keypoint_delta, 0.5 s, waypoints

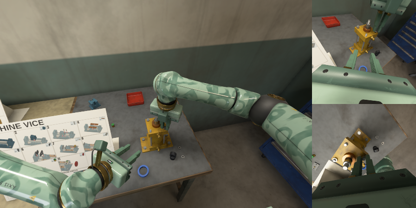R 38 450 339, 1 100 -1, 92 -1 -39, 12. L -85 446 226, 46 49 74, 85 0 -53, 36. Base. Head -13 44. Camera 621, 0 69 72, 100 0 0

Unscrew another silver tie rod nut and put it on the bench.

R500500498508500471492501531 L500500500
